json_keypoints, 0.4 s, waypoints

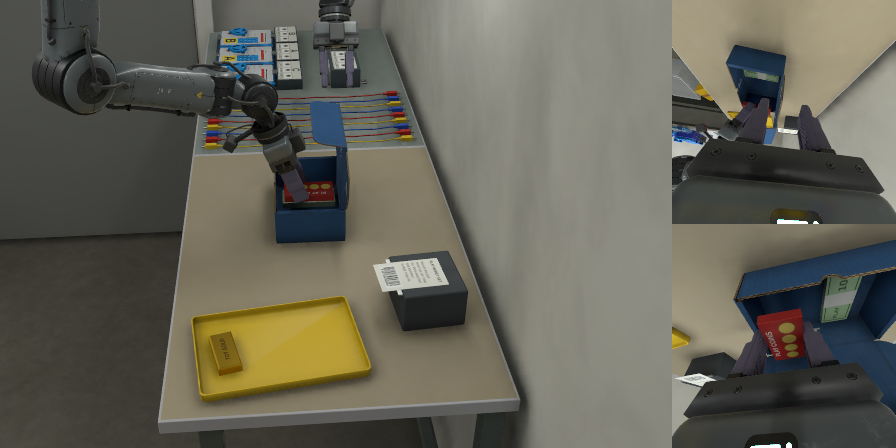R 335 -91 100, 36 -2 -93, 4 100 0, 51. L 435 150 209, -3 -54 -84, 100 -4 -1, 42. Base. Camera 254 -1438 913, 9 83 -56, 99 -11 0
{"right": {"points": [291.1, -89.0, 211.4, 333.1, -126.5, 99.6, 336.0, -55.5, 99.5]}, "left": {"points": [438.9, 215.0, 310.1, 466.3, 148.5, 209.2, 404.6, 150.8, 209.8]}, "base": [0.0, 0.0, 0.000]}

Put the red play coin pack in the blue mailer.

{"right": {"points": [294.1, -65.0, 211.5, 336.1, -101.5, 99.6, 339.0, -32.2, 99.6]}, "left": {"points": [439.0, 215.1, 310.2, 466.4, 148.5, 209.4, 404.7, 150.9, 209.9]}, "base": [-0.1, 0.0, 0.000]}
